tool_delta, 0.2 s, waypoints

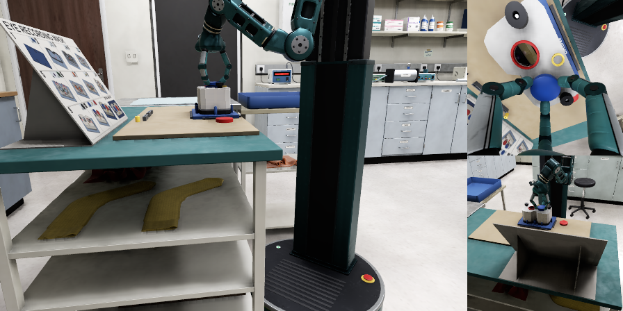R -74 23 1072, 1 100 0, 61 -1 -79, 48, tips 0 -32 152, 28 16 152, -27 16 152. Base. Camera 1014, 0 26 97, 100 1 0

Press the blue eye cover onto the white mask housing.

R500500507500500500486t500508497i489494496m510494496 B500500500
